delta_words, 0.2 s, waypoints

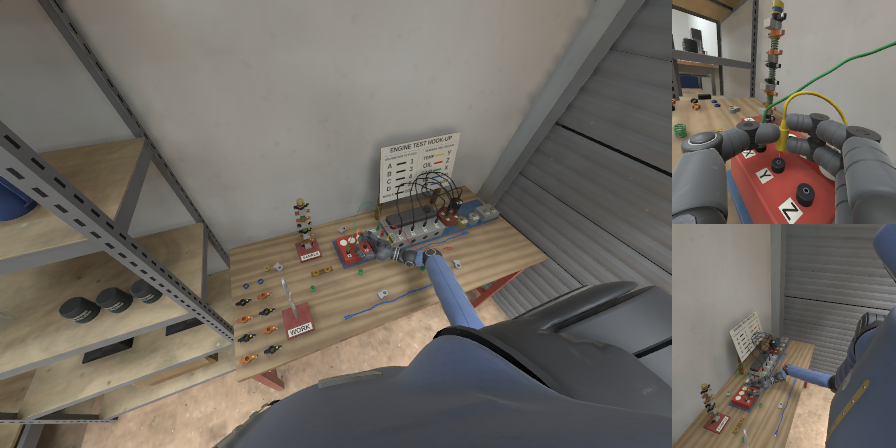R 98 897 660, -94 1 35, 35 -6 93, 5, tips 0 -16 158, 15 11 159, -15 12 159. Base. Camera 1011, 0 75 66, 100 0 0

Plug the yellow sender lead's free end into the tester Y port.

R right 1 down 6 tipaway 0 close 5t500513491i500489494m500489494 B500500500
